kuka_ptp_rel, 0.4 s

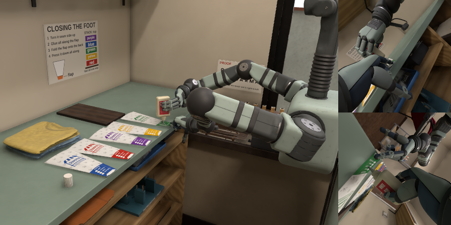R joints 109 19 21 60 -67 -31 -126, 628 -36 880, 68 68 -26, -70 71 1, 23, tips 12 18 105, 18 54 106, 3 53 105, -10 53 102. L joints 110 21 56 113 16 49 -47, 551 -30 782, 46 -23 -86, -76 40 -51, 62, tips 12 10 103, 13 -91 103, 5 -37 63, -9 -34 55. Torso joints 533. Base. Camera 78 1109 1331, 39 -85 -35, -90 -43 4

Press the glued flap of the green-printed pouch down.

R: PTP_REL {A1 0.11, A2 0.01, A3 -0.07, A4 0.16, A5 0.00, A6 0.06, A7 -0.06}
R: GRIP(8.1)
L: PTP_REL {A1 0.73, A2 1.07, A3 -0.45, A4 0.80, A5 -0.41, A6 -0.41, A7 -0.36}
L: GRIP(60.0)
L: SET_index({index_x -1.0, index_y 0.8, index_z -0.1})
